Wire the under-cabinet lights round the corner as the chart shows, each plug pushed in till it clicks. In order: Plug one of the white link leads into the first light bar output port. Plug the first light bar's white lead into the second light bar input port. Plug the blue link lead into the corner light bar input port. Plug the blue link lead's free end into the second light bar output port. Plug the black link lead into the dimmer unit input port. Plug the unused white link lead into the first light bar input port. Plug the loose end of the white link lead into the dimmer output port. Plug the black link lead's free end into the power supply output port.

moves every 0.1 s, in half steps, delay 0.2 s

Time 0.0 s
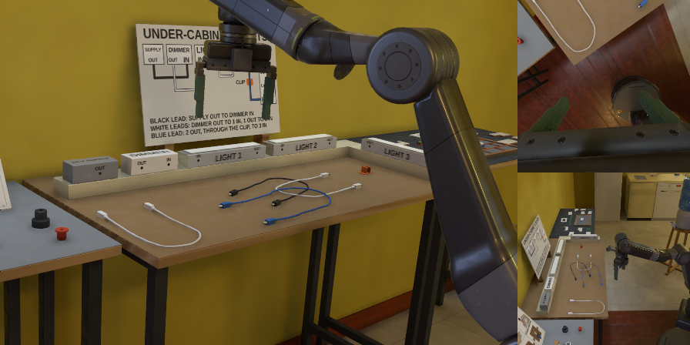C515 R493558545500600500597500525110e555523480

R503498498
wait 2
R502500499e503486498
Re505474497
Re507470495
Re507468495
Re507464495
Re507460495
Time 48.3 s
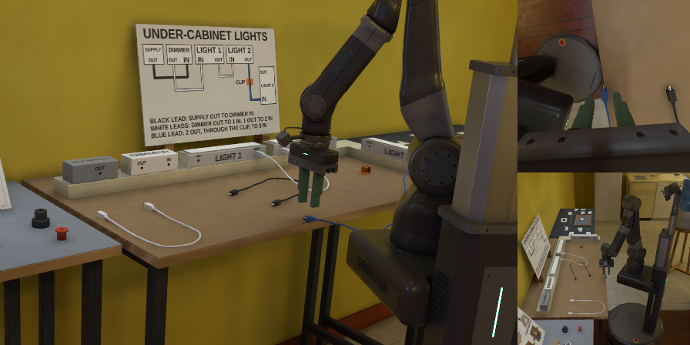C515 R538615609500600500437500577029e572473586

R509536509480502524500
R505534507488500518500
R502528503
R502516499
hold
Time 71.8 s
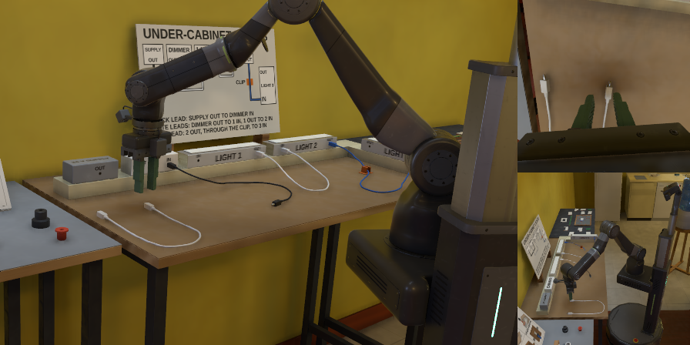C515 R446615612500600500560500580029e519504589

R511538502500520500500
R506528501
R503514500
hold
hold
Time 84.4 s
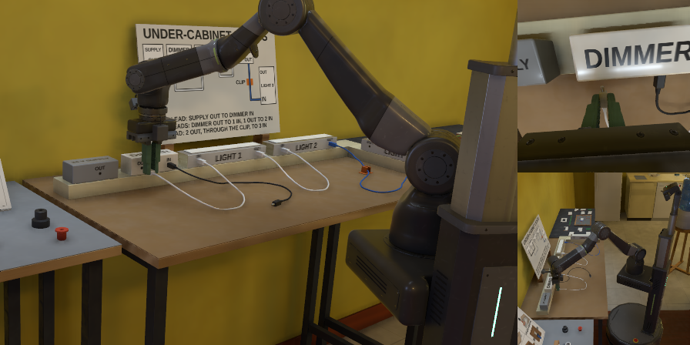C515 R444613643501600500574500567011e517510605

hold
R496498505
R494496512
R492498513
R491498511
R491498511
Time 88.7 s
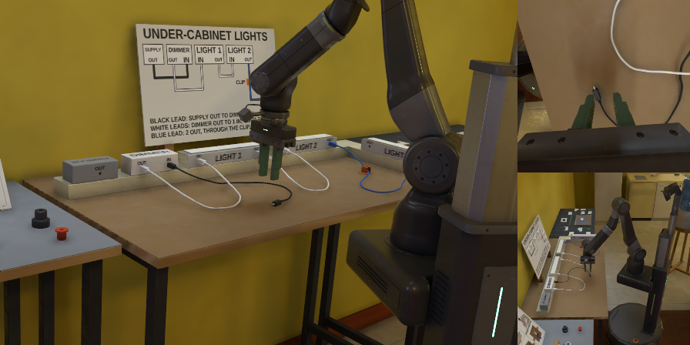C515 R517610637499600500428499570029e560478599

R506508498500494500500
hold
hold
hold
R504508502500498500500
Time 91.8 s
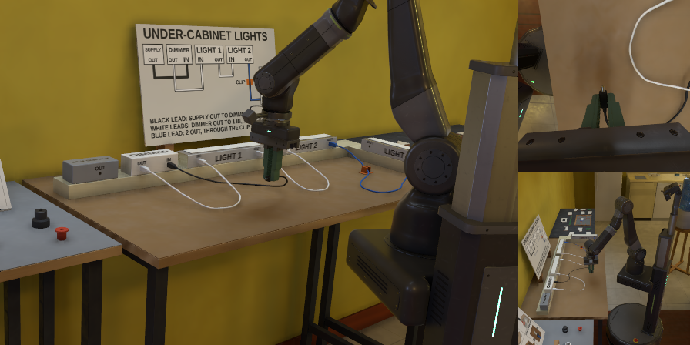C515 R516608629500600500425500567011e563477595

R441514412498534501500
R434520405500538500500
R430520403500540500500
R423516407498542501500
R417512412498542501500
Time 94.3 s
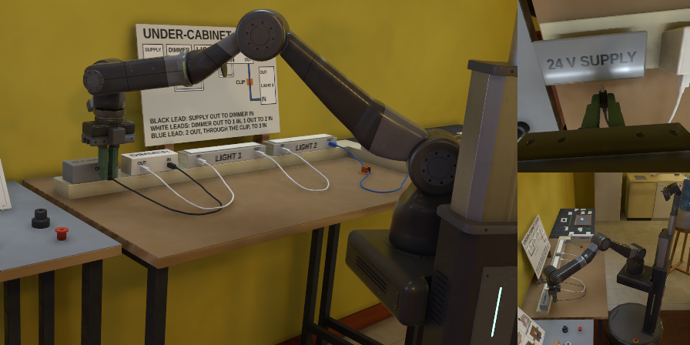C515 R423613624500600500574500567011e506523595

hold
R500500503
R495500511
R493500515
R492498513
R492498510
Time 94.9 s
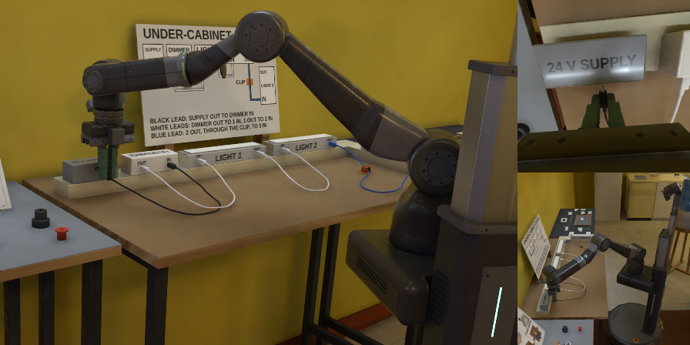C515 R422613625500600500574500567011e505524595

R492498510
R491498511
R489498512
R488498511
R493498507
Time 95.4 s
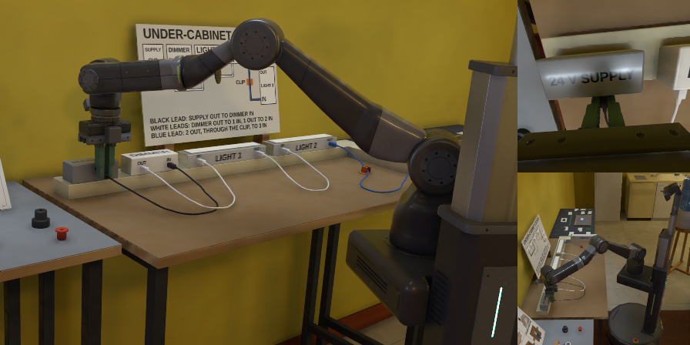C515 R420613628501600500574500567011e503528597

hold
hold
R498498501
R502498496
hold
R503498498
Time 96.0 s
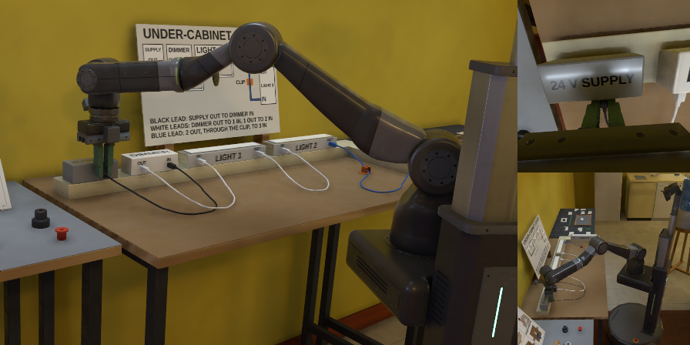C515 R419613628501600500574500567011e503529598

R503498498
hold
R503498498500500500518
hold
hold
hold
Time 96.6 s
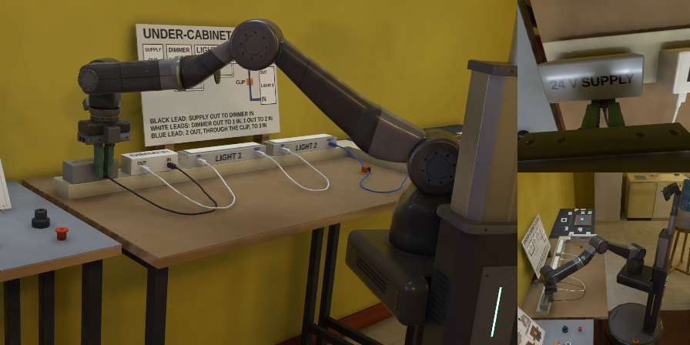C515 R419613628500600500574500567011e503528597

hold
hold
R502496499
R503486498
R507472495
R514450488
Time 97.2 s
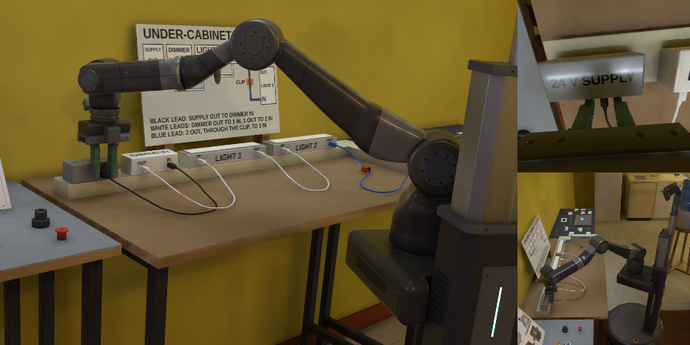C515 R419613628500600500574500567029e503528597

R523432477
R539424458
R553424443
R553430443
R544442452
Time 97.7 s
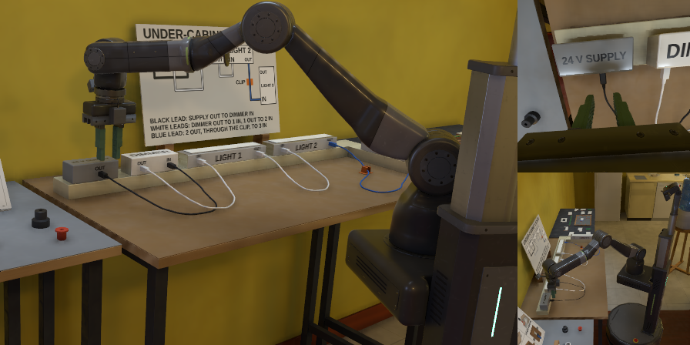C515 R424599623500600500574500567029e510516594

R530460467
R520476479
R511488492
hold
hold
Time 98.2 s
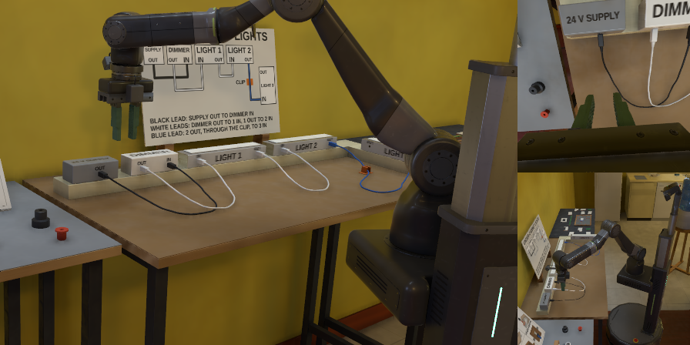C515 R434586612500600500574500567029e521502588

hold
hold
hold
hold
hold
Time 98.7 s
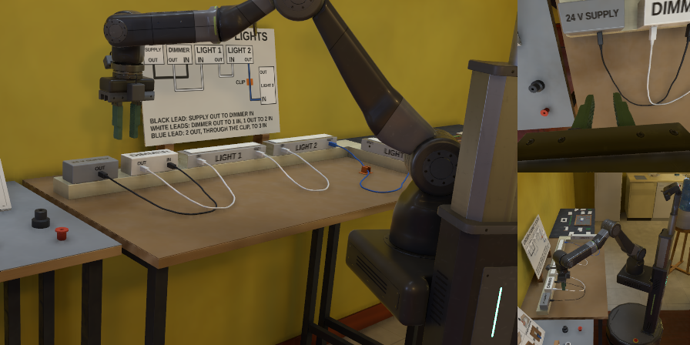C515 R435585611500600500574500567029e521502588

hold
hold
hold
hold
hold
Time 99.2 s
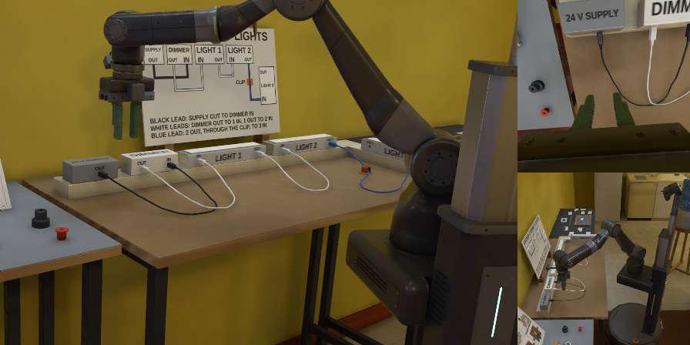C515 R435585611500600500574500567029e521502588

done
